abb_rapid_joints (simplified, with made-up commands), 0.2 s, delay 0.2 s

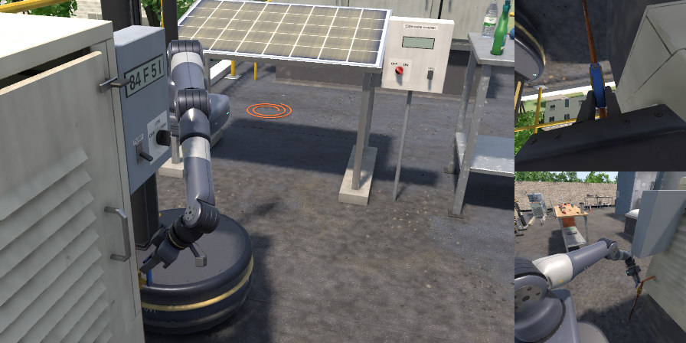R joints 64 102 16 -41 81 -61, 187 -601 606, -68 -9 -73, 17 -98 -4, 19. Torso joints 449. Camera 754 -1597 1425, -24 87 -44, 96 27 2
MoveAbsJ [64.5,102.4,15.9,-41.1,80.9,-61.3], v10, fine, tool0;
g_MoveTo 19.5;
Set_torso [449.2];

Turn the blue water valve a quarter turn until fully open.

MoveAbsJ [64.9,103.7,13.0,-41.5,82.1,-63.9], v60, fine, tool0;
g_MoveTo 37.5;
